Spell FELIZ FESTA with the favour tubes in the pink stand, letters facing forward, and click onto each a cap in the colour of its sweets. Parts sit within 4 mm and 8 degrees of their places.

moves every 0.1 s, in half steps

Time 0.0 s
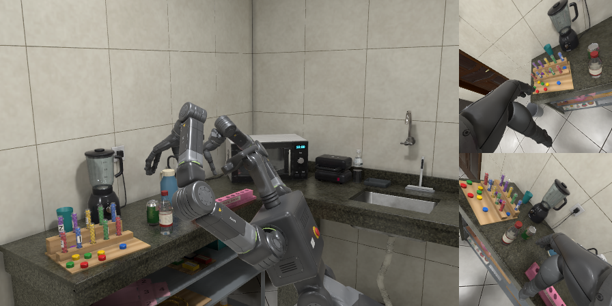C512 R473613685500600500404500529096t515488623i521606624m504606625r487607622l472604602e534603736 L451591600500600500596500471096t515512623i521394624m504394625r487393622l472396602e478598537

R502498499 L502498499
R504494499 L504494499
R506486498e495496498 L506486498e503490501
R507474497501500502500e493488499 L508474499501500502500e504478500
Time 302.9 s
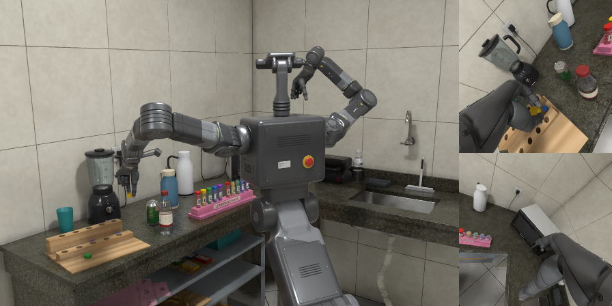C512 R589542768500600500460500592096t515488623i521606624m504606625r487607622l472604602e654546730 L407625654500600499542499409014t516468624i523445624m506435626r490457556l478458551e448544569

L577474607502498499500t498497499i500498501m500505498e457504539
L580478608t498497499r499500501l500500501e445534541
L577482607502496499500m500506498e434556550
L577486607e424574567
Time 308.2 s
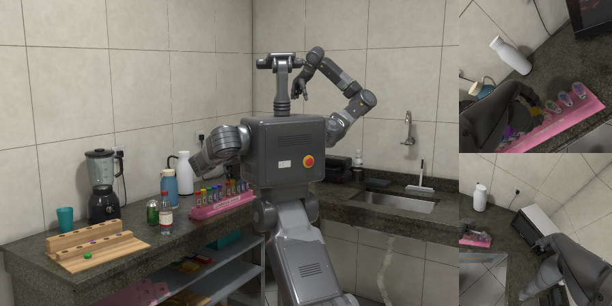C512 R589542769500600500460500592096t515488623i521606624m504606625r487607622l472604602e654546730 L508644771501600500575499433017t515471624i524442625m506435626r490458560l478459554e473607697

L499502498502498499500
Le501494502
L499498498500500500500t501497499i500498500
Li500501500m500502500
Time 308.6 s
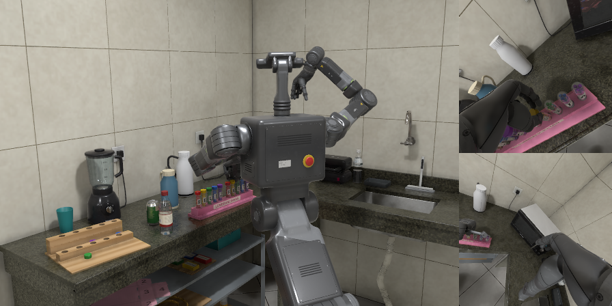C512 R589542769500600500460500592096t515488623i521606624m504606625r487607622l472604602e654546730 L508645772501600500575499434013t515467624i524441625m506438625r490458560l478459554e473606697

hold
L499498496t499500500i500501500m500501500
L499500496501500502500t499501501i500499500m500499500
Lt499502501i500498500m500498500
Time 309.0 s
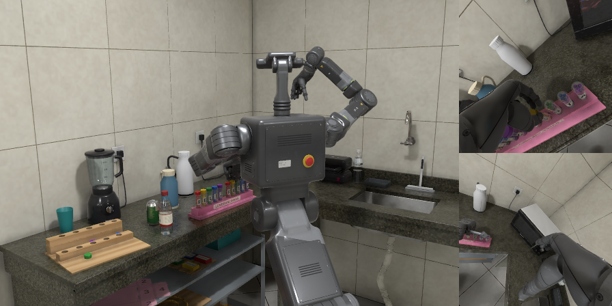C512 R589542769500600500460500592096t515488623i521606624m504606625r487607622l472604602e654546730 L508645772500600500575500434013t515468624i524441625m506438625r490458560l478459554e473606697

Lt499503500i500497500m500497500
Lt500503500i500497500m500497500
Lt500504500i500496500m500497500
L494490491t500504500i500493500m500496500r500500502l500500502
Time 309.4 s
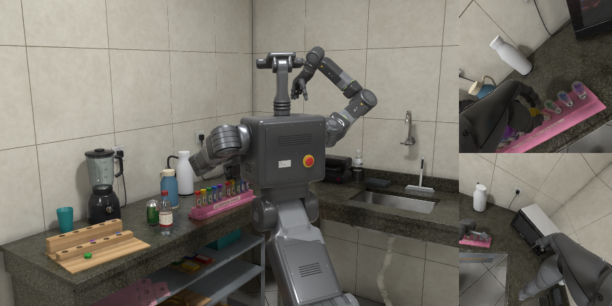C512 R589542769500600500460500592096t515488623i521606624m504606625r487607622l472604602e654546730 L508645772500600500575500434021t515471624i524437625m506434625r490458560l478459554e473606697

L483474479t500504500
L481468475t500503500i500495500r500500502
L487478484m500499500r500500502l500500502
Lm500499500r500500502
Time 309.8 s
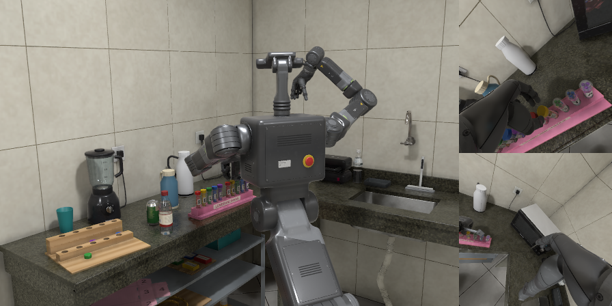C512 R589542769500600500460500592096t515488623i521606624m504606625r487607622l472604602e654546730 L505641768500600500575500434028t515475624i524431625m506431625r490458563l478460557e469606695

Lr500500502
Ll501500501
Lr500501501
Lr500501501l501501501
Lt500496500i500503500m500505500r500501502l501501501
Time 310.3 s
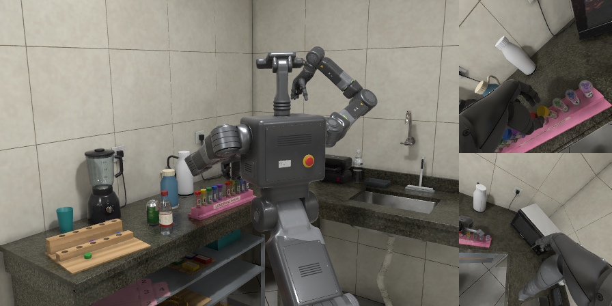C512 R589542769500600500460500592096t515488623i521606624m504606625r487607622l472604602e654546730 L505641768500600500575500434029t515475624i524431625m506431625r490459565l478460559e469606696

hold
Lm500505500
Lt500497500i500503500m500505500
Lt500497500m500505500
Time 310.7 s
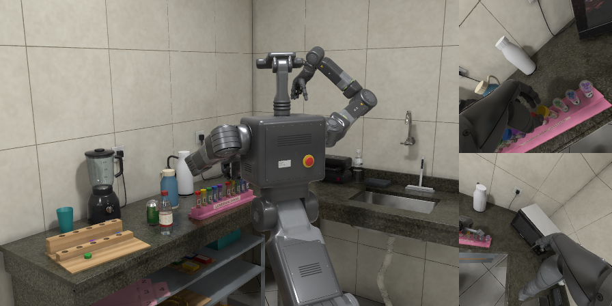C512 R589542769500600500460500592096t515488623i521606624m504606625r487607622l472604602e654546730 L505641768500600500575500434020t515471624i524434625m506437625r490459566l479461559e469606696

Li500503500m500505500
Lt500497501i500503501m500505500
Lt500497501i500503501m500505500
Lt500496500i500504500m500505500
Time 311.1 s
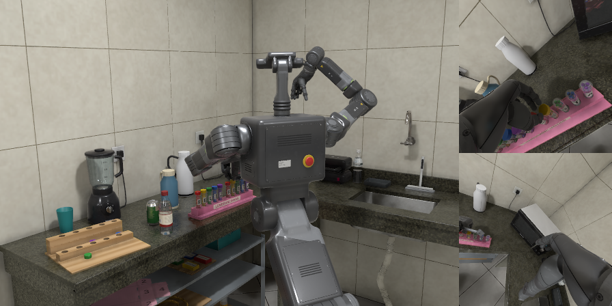C512 R589542769500600500460500592096t515488623i521606624m504606625r487607622l472604602e654546730 L505641768500600500575500434013t515468625i524438625m506443625r490459566l479461559e469606696

Lt500494500i500506500m500505500
Lt500494500i500506500m500505500
Lt500495500i500505500m500503500
Lt500494500i500506500
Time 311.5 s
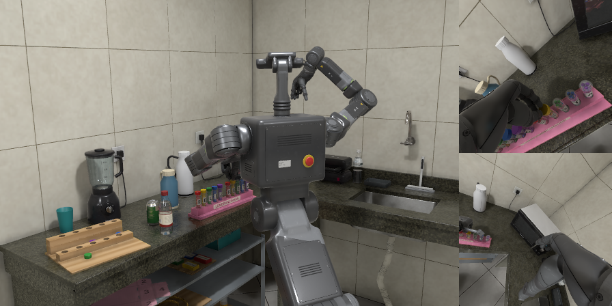C512 R589542769500600500460500592096t515488623i521606624m504606625r487607622l472604602e654546730 L505641768500600500575500434000t515461625i524445626m506449625r490459566l479461559e469606696

Lt500495498i499503499m500502499
L498500494t501485494i498507497m499507496r500500498l500500498
L497506493t503476489i497511495m499512494r500500497
L496514491t502483494i499507497m499508496r500500497l501500497
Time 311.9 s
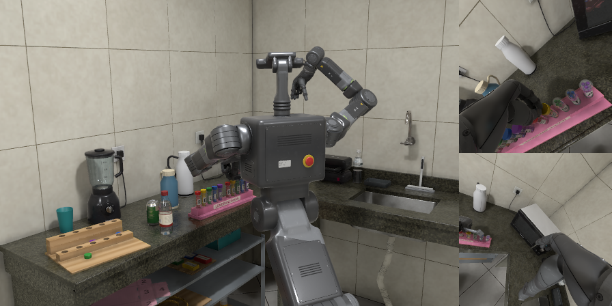C512 R589542769500600500460500592096t515488623i521606624m504606625r487607622l472604602e654546730 L505641768500600500575500434000t515456623i523449625m507450625r490460565l479461558e469606695

L496520491t500493498i500503499m499503498r500500497
L497524493r500500497l501499498
L497530493t501482492i497508497m499509495r500500497l500500498
L497532493t503472485i496513494m498514492r500500497l500500498
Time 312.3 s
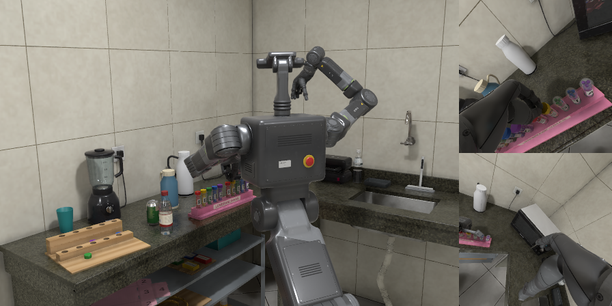C512 R589542768500600500460500592096t515488623i521606624m504606625r487607622l472604602e654546730 L505642767500600502575501434000t516455624i524449625m506450625r490460561l479460555e468607694

Ll500500498
L496532495r500499497l500499498
Ll500499498
Lr500499498
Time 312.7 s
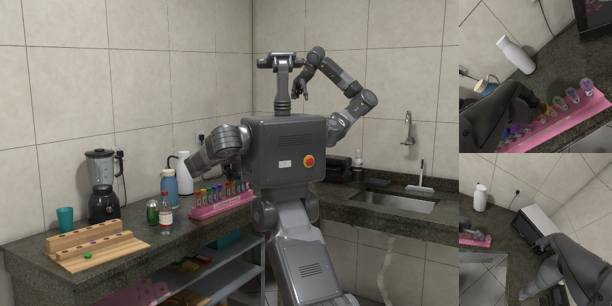C512 R589542768500600500460500592096t515488623i521606624m504606625r487607622l472604602e654546730 L505642767500600503575502434000t516455623i523449625m507452624r490459558l478459552e468607694

L496528495t503474486
L497512497t502484492i499506497m499505496r500500501l500500501
L498494501t500505499i501492500m500490500l501501504
L506490509t500518501i502484501m500481501r500501506l501503505
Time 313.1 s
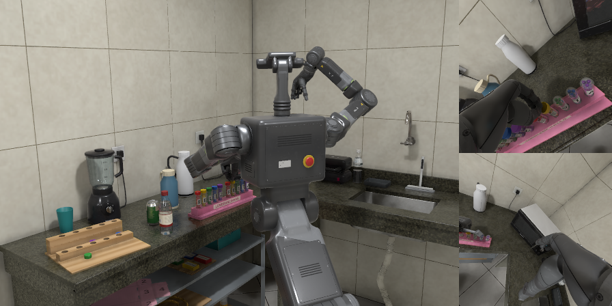C512 R589542769500600500460500592096t515488623i521606624m504606625r487607622l472604602e654546730 L505642768500600500575500434000t516456622i524445625m507447624r490459559l479460554e468607694

L510488515t499520502i501487501m500485501l500501506
L510492509t499517502i500488501m499487502
Li499494500m499494501r500500502
Lm499496500r500500502
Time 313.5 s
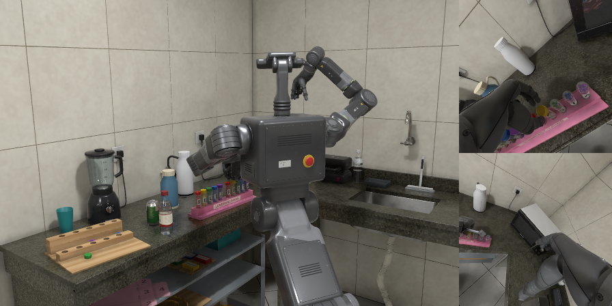C512 R589542769500600500460500592096t515488623i521606624m504606625r487607622l472604602e654546730 L507641769500600500575500434030t515476625i524430626m506431626r490460564l478461559e471606696

Lr500500502
Lr500500502
L497504499
L497514499500498500500e500500500
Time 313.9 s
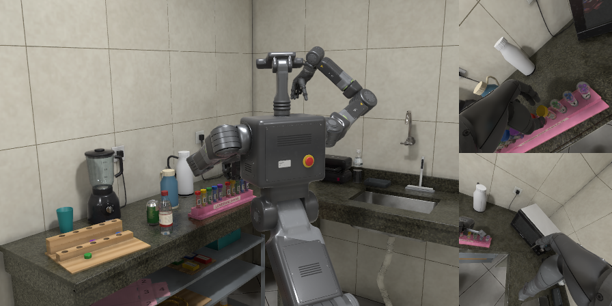C512 R589542769500600500460500592096t515488623i521606624m504606625r487607622l472604602e654546730 L507641770500600500575500434032t515476625i524430625m506430625r490460566l478461559e471606696

L497522499
L497520499
L497514499
hold
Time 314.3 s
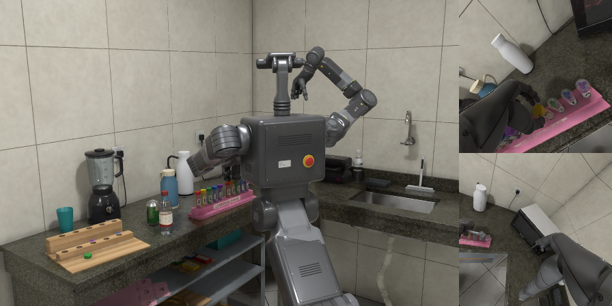C512 R589542769500600500460500592096t515488623i521606624m504606625r487607622l472604602e654546730 L506645770500600500575500434032t515476625i524430625m506430625r490460566l478461559e471607696

hold
hold
Lt500496500i500503500m500503500
Lt500494500i500505500m500505500
Li500505500
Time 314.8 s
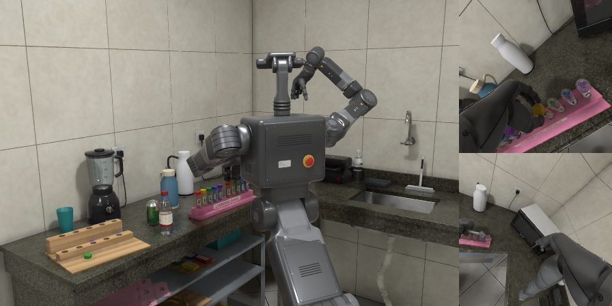C512 R589542769500600500460500592096t515488623i521606624m504606625r487607622l472604602e654546730 L506645770500600500575500434024t515472625i524433626m506433625r490460566l478461559e471607696

Lt500495500i500505500m500505500
Lt500495498i500502499m500502499
Lt501486496i499506498m500505498r500500498l501500498
Lt502478492i499510497m500509496r500500497
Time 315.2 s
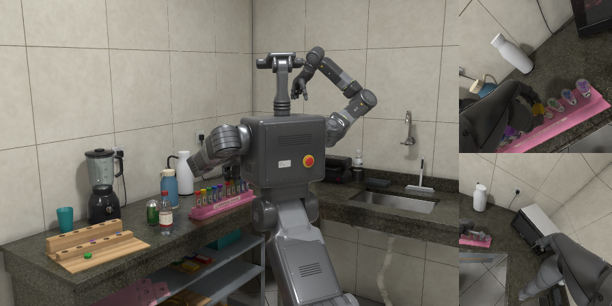C512 R589542769500600500460500592096t515488623i521606624m504606625r487607622l472604602e654546730 L506645770500600500575500434020t515470624i524435625m506435625r490460565l479461558e471607696

L501492497l501500497
L502486495502502499500t502480493i498512497m500510496r500500497
L502482495t502481494r500500497l500500498
L500484496t502482494r500500497l500500498
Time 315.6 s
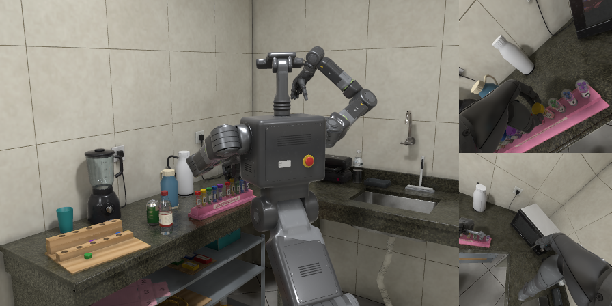C512 R589542769500600500460500592096t515488623i521606624m504606625r487607622l472604602e654546730 L507643770500600501575500434018t515469624i524435625m507435625r490460561l479460555e470607696

L499488498499500498500t502482494i498510497m499509497r500500497l500499498
Lt502483495m499508497r500500497l500499498
Lt502484495i499509497l500499498
Lt502485495m500507497r500499498l500499498
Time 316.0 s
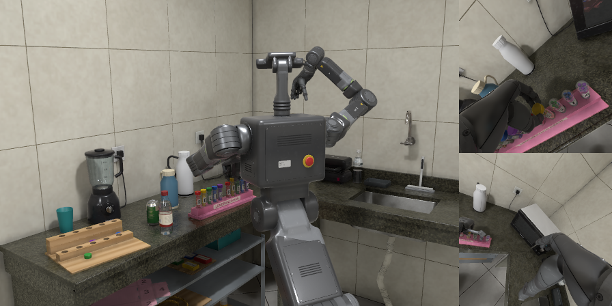C512 R589542769500600500460500592096t515488623i521606624m504606625r487607622l472604602e654546730 L507643770501600500575500434019t515469624i524436625m506436625r491460558l479459553e470606696

Li499508498m500506498l500499498
L501502497500498500500
L501508497501496502500r499499499
L499514496501496502500
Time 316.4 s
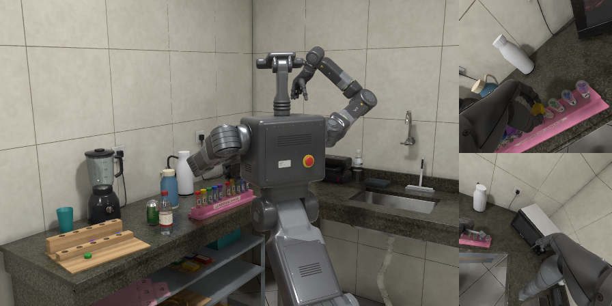C512 R589542769500600500460500592096t515488623i521606624m504606625r487607622l472604602e654546730 L507644770500600500576500435019t515469624i524435626m506435625r490459557l478458551e471606696

L499516496500496500500
L499514496500496500500r500498499
hold
hold
